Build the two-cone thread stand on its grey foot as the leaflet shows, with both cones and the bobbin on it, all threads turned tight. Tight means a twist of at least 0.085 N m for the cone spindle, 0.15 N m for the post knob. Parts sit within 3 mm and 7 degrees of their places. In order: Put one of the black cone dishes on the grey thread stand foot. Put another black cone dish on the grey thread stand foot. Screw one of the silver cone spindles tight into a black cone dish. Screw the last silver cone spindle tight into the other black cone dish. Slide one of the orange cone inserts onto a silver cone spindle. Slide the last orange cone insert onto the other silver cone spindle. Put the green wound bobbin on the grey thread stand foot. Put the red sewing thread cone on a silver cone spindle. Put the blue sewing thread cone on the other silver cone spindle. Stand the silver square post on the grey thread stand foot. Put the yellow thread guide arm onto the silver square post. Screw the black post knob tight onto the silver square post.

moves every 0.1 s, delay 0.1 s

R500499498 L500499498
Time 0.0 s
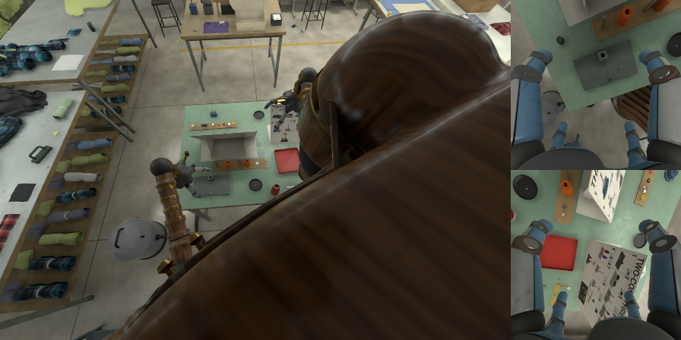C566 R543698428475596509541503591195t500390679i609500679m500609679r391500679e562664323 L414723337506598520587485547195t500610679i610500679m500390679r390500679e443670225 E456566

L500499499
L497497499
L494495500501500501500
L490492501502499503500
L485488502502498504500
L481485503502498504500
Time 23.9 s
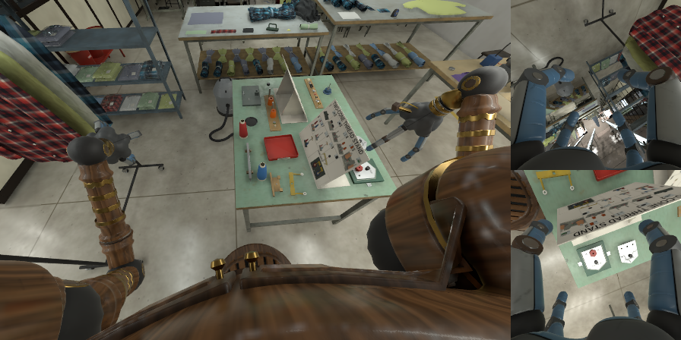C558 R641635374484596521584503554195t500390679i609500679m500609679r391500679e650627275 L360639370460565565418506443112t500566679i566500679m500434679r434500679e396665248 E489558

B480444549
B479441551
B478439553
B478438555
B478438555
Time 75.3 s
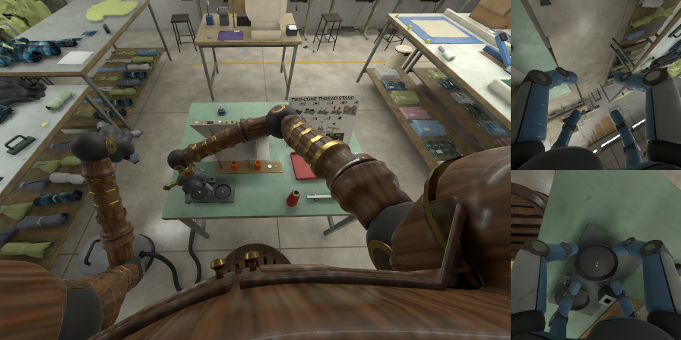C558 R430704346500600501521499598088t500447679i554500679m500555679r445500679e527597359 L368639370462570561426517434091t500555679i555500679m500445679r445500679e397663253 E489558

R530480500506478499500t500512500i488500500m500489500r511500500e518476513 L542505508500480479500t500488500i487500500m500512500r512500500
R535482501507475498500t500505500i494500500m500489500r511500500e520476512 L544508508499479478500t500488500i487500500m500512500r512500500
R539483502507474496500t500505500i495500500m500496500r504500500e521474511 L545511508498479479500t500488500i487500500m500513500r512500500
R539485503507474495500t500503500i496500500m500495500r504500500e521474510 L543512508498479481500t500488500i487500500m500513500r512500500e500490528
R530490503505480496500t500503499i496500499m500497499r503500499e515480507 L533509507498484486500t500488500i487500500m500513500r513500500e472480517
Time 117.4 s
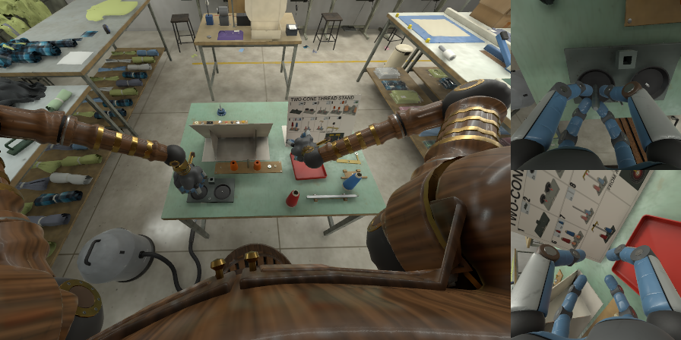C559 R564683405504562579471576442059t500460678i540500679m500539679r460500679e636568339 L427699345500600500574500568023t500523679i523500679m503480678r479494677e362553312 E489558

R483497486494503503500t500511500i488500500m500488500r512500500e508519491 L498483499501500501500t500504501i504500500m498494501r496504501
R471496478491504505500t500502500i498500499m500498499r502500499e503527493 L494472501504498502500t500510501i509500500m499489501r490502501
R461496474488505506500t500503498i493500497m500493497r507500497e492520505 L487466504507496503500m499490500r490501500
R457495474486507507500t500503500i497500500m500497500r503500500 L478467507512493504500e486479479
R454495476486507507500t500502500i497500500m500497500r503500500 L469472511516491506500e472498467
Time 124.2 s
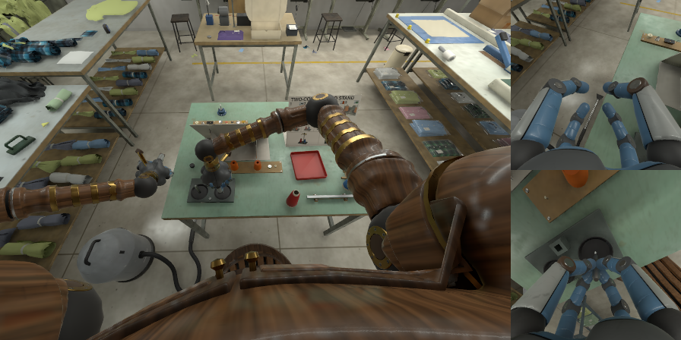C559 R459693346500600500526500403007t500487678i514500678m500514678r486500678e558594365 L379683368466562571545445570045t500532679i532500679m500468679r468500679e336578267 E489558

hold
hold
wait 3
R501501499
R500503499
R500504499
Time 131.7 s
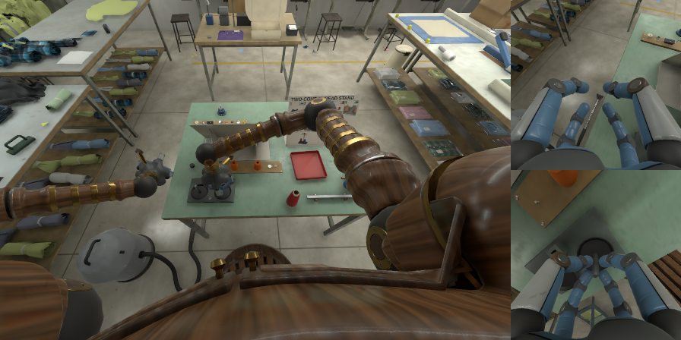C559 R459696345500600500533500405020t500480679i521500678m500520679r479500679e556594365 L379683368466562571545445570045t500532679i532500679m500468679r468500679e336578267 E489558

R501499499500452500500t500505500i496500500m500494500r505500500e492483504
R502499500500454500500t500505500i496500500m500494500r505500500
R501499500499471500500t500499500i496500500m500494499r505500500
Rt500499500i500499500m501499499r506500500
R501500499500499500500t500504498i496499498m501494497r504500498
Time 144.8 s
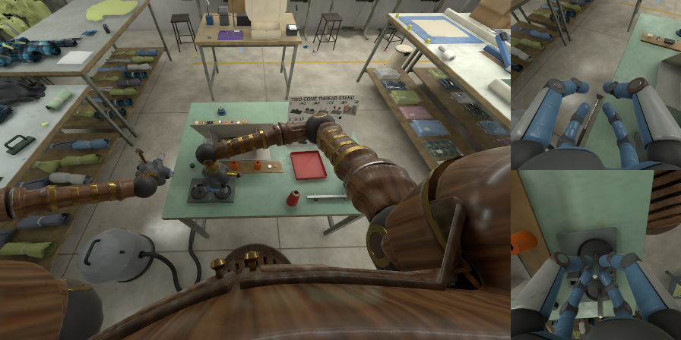C559 R459697345500600501429501429023t500479678i522500679m500521679r478500679e560608360 L379683368466562571545445570045t500532679i532500679m500468679r468500679e336578267 E489558

R501499500500453500500
R500499500499452500500
R501499499499452500500t500501501i498500500m500499501r502500500e492480506
R501499500500453501500t500504501i494500500m500495501r505500500
R501499499500453501500t500505500m500495500r505500500
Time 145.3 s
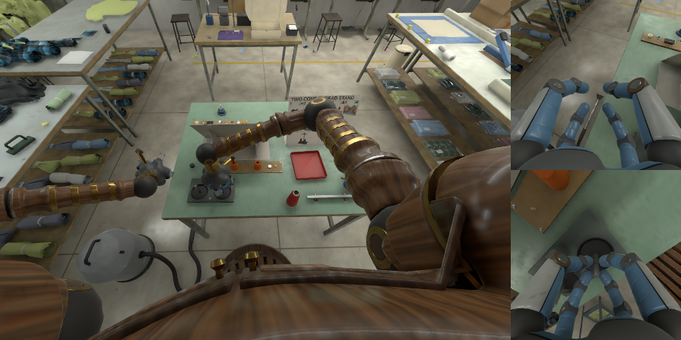C559 R459697345500600500524500403023t500479679i521500679m500521679r479500679e556594365 L379683368466562571545445570045t500532679i532500679m500468679r468500679e336578266 E489558

R501499499500452500500t500506499i494500499m500493499r506500499e492481505
R502498499500452500500t500506499i494500499m500493499r506500499
R501498499500462500500t500501500i499500500r505500500
R501499499500481500500t500499500m500499500r505500500
Rt500505497i492499496m500493496r505500497
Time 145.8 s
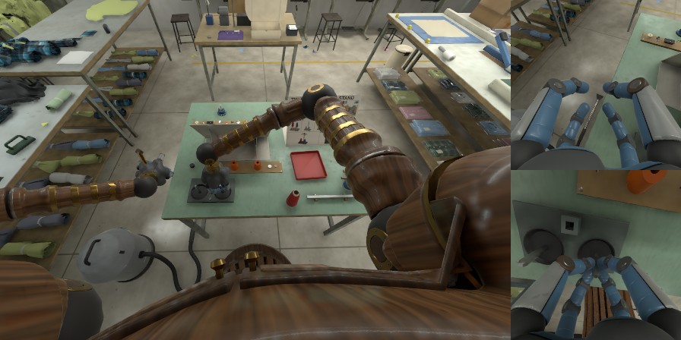C559 R459697345500600500587500450011t500484680i517501680m500514680r486500679e553586366 L379683368466562571545445570045t500532679i532500679m500468679r468500679e336578266 E489558

Rt500511494i483499491m500486491r512500492
Rt500512494i482499490m500484491r513500491
R501499499i484499491m501486492
R501499499500503501500
R501499499500519500500
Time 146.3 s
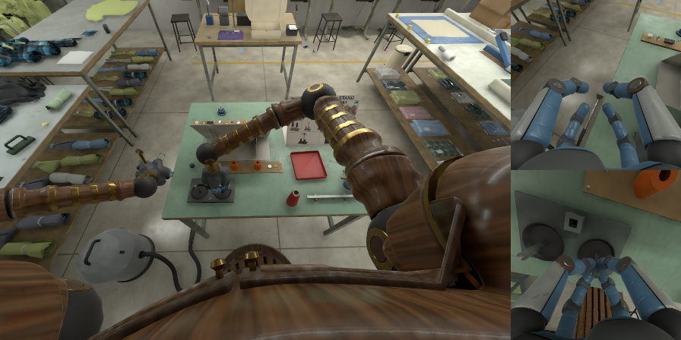C559 R459697345500600500587500451008t500485679i515501679m500513679r487500678e553587366 L379683368466562571545445570045t500532679i532500679m500468679r468500679e336578266 E489558

R501499499500537500500e503513497
R501499499500546500500t500511494i483498490m501484491r514500491
R501499499500548500500t500512493i481498488m501482489r516500490e506516496
R501499499500548500500t500514492i479498487m501480488r518500488
R501499499500548500500
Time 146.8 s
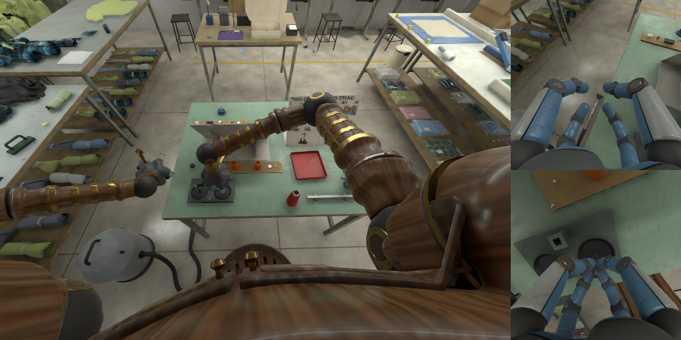C559 R459697345500600500529500404008t500485679i515500679m500513679r487500678e557595364 L379683368466562571545445570045t500532679i532500679m500468679r468500679e336578266 E489558

R501498499500548500500e505519494
R502498499500548500500
R502499498501548500500
R502498498500547500500e503520492
R502498498500547500500
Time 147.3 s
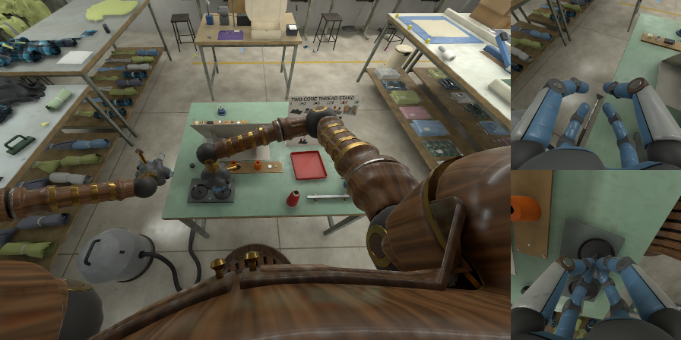C559 R459697345500600500447500415007t500485679i514500679m500513679r487500678e560605361 L379683368466562571545445570045t500532679i532500679m500468679r468500679e336578266 E489558

R502499498500549500500
R502498498500550500500e502522489
R502498498500550499500
R501499498500550499500
R501498497500550500500e500525485
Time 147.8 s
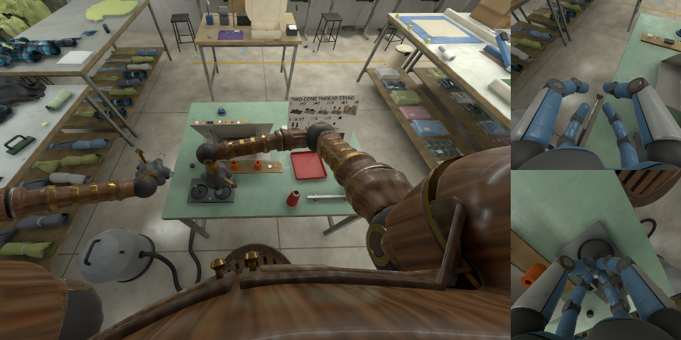C559 R459697346501600500400501504007t500486679i514501679m500513679r487500678e563621353 L379683368466562571545445570045t500532679i532500679m500468679r468500679e336578266 E489558

R502498497500549500500
R501499497500550500500
R501498497500552500500e497526481
R501498497501552500500
R501498497501552500500m502480487e494525478
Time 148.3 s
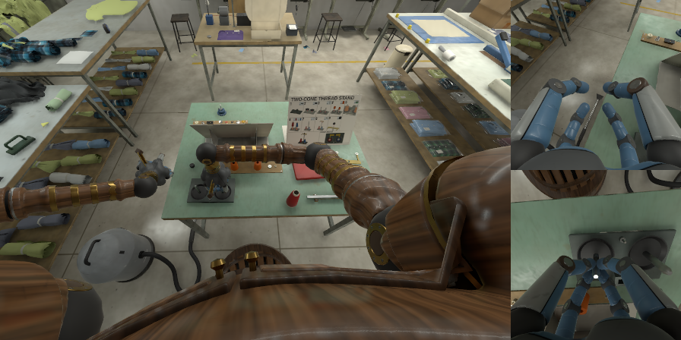C559 R459697346501600500449501586007t500486678i514501679m500513679r487500678e563635342 L379683368466562571545445570045t500532679i532500679m500468679r468500679e336578266 E489558

R501498497500552500500
R501498498500552500500e492524476
R500498498500553500500
R500498498501553500500e489522475
R500498498501552500500
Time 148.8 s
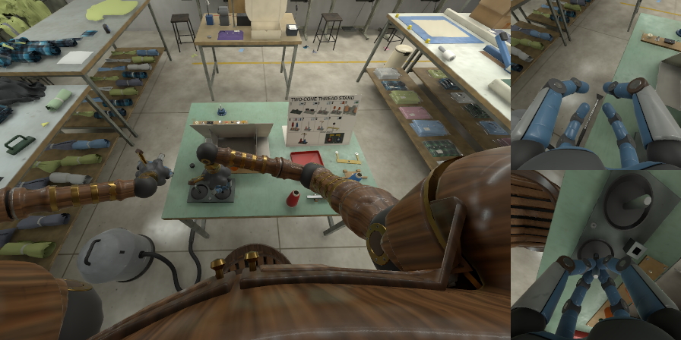C559 R459697346500600499538501593007t500486678i514501679m500513679r487500678e560647331 L379683368466562571545445570045t500532679i532500679m500468679r468500679e336578266 E489558

R500498498501552500500e487518475
R500498498500552499500
R500498498500552500500t500513492m502481488r517500489e486515477
R501498498501540500500t500506497i490499495m501491495r508500496
R501498499501520500500t500499500i500501500m499500500r499500500
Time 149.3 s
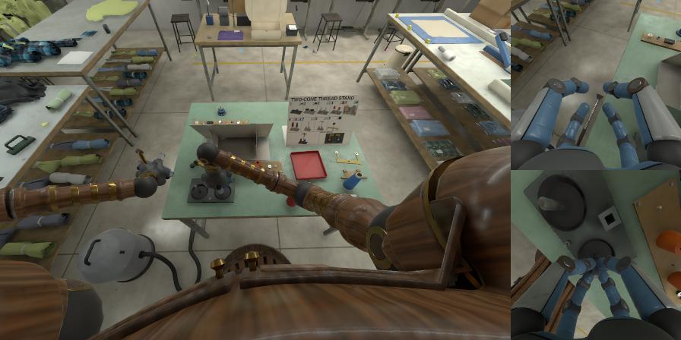C558 R459697346500600498599500516007t500486678i514500679m500513679r487500678e554658316 L379683368466562571545445570045t500532679i532500679m500468679r468500679e336578267 E489558

R500499499501505500500i501500500m500501500
R500499499501497500500t500499500i501500500m500502500r498500500
R501499499500482500500t500498499i502500499m500502499r498500499e503493512
R501499499500462500500t500497499i503500499m500503499r497500499
R501499500500450500500t500495500i505499499m500506500r495500500e510483527
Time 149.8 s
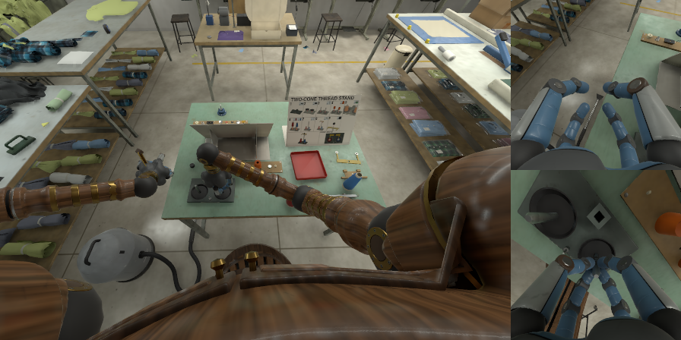C558 R459697346500600499598500518013t500483679i517501679m500516679r485500678e555657318 L379683368466562571545445570045t500532679i532500679m500468679r468500679e336578267 E489558

R501499499500447500500r495500501
R501499500499447501500r496500501e510478529
R501499499499447501500i501500500
R501499500499448500500e507475529
R501499500499448500500
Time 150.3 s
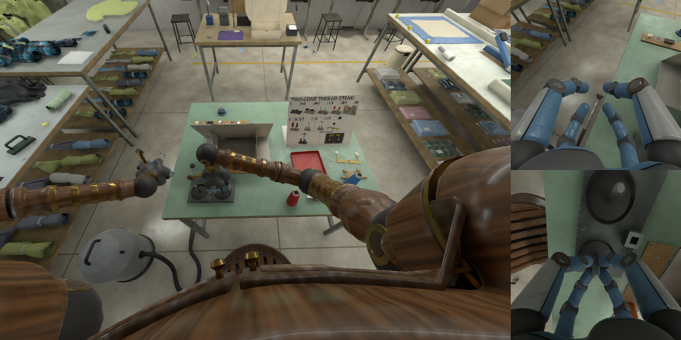C558 R459697345501600500545500590023t500478679i522500679m500521679r479500678e560648330 L379683368466562571545445570045t500532679i532500679m500468679r468500679e336578267 E489558

R501498500499448500500e505473527
R501498499499448501500
R501498499499447501500e503472524
R501499499499447500500
R501499500500449500500e499471522
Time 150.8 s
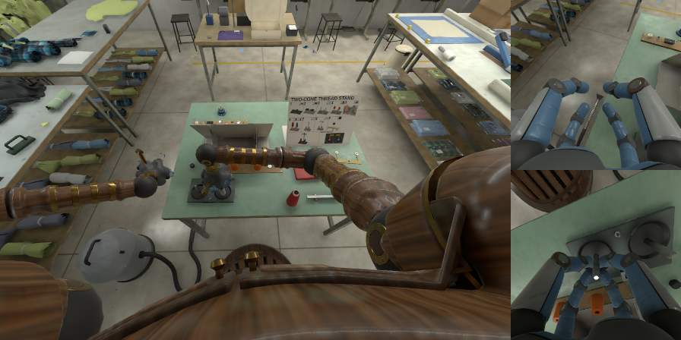C558 R459697345501600500438500578023t500478679i522500679m500522679r479500678e562631346 L379683368466562571545445570045t500532679i532500679m500468679r468500679e336578267 E489558

R501499500500450501500
R501498500499450500500
R501498499499450500500e496473516
R501499499499450500500
R501499499500450500500
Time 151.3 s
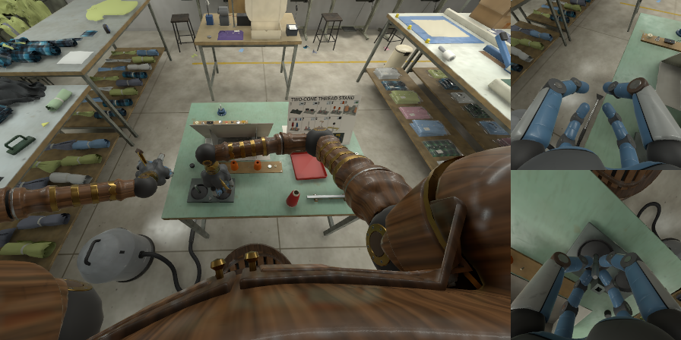C559 R459697345501600501400501501023t500478679i522500679m500522679r479500678e562618354 L379683368466562571545445570045t500532679i532500679m500468679r468500679e336578267 E489558

R501499499500450501500e495476512
R501499500499451500500
R502499500500453500500
R502499499500453501500e495480508
R501498499499452500500
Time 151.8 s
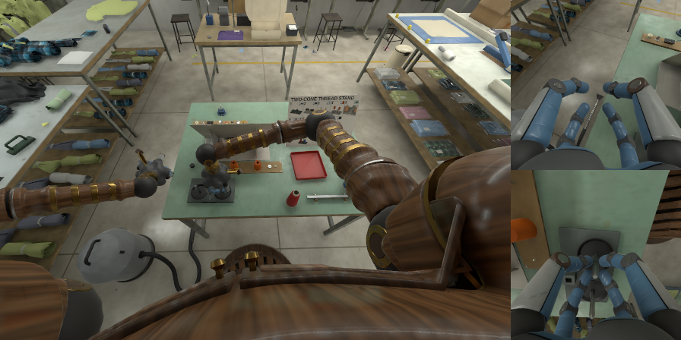C559 R459697345500600501449501414023t500478679i522500679m500522679r479500678e559603362 L379683368466562571545445570045t500532679i532500679m500468679r468500679e336578267 E489558

R501498500500452500500
R501499499500453501500t500501500m500499500e492481506
R501499499500453500500t500505500i496500500m500495500r504500500
R501499499500452500500
R501499499499452501500t500505500i495500500m500494500r504500500e492483504
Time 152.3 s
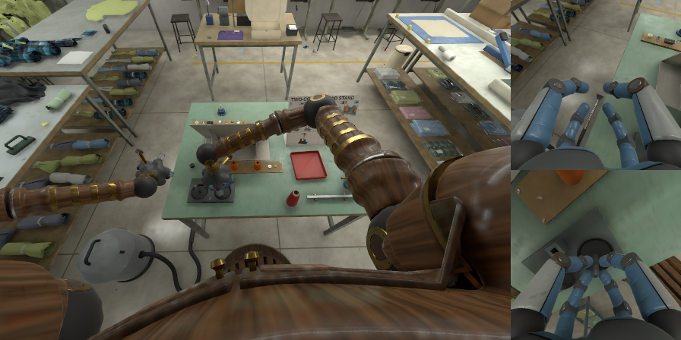C559 R459697345500600500540500408019t500481679i521500679m500520679r480500679e555592365 L379683368466562571545445570045t500532679i532500679m500468679r468500679e336578266 E489558

R502499500499452500500t500505500i495500500m500494500r505500500
R501499500500460500500t500500499i495500500m500494499
R501499499500480501500t500499499i495500500m500494499r505500500
R501499499500495501500i500500499m500499499r505500500
Ri500500499r503500500
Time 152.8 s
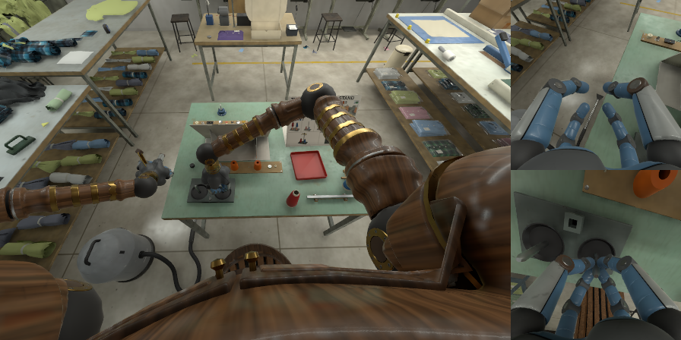C559 R459697345500600499587500451011t500483679i516500680m500514680r485500679e553586366 L379683368466562571545445570045t500532679i532500679m500468679r468500679e336578266 E489558

Rt500505498i491500495m500491495r507500496
Rt500509495i484500491m500484491r513500491
Rt500510495i482500491m500483491r514500491
Rm500483490r515500490
Ri483500491
R500499500i484500491m501484491r514500491
Rr514500492
Rt500509495i482500490m501482490r516500491
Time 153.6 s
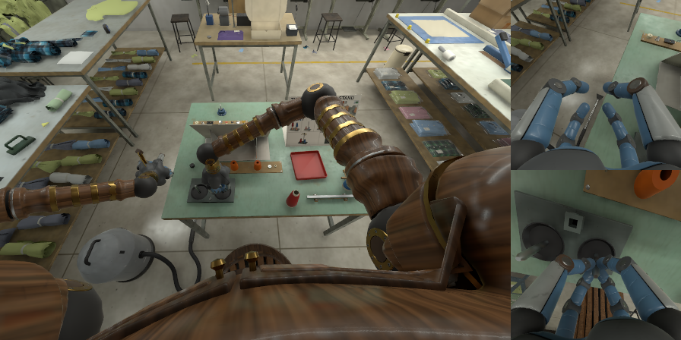C558 R459697345500600499587500451008t500485678i515500679m499513679r487500678e553587366 L379683368466562571545445570045t500532679i532500679m500468679r468500679e336578267 E489558

R500499500500501500500t500511493i479500487m501479487r519500488
R500499500500517500500t500512493m501478486e499504499
R500499500500537500500
R501498499500546500500i479500487
R501498499501548500500e506517496
R501499500501548500500
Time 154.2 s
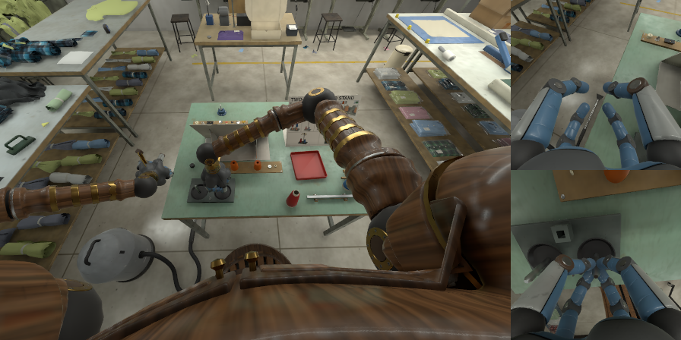C559 R459697345500600499548499412007t500485678i515500679m499513679r487500678e556593365 L379683368466562571545445570045t500532679i532500679m500468679r468500679e336578266 E489558

R501499500500548500500e506518495
R501499499500548500500
R501499499501548500500
R501498499500548500500e505519493
R502498499500548500500
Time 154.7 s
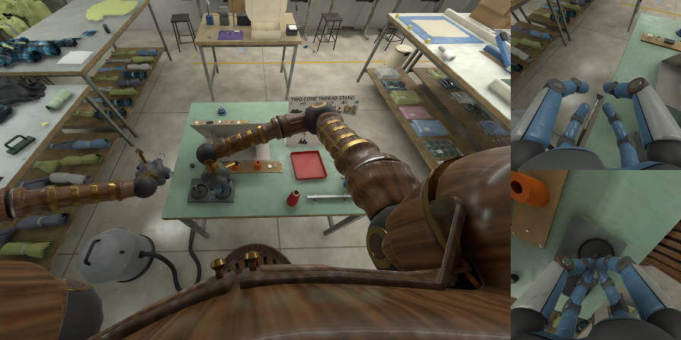C559 R459697345500600500458500409007t500485678i514500679m499512679r487500678e559603361 L379683368466562571545445570045t500532679i532500679m500468679r468500679e336578266 E489558

R501499499500548500500
R501498499500548500500e503522490
R502498499501549500500
R502498498501550499500e501523488
R501498498500550500500
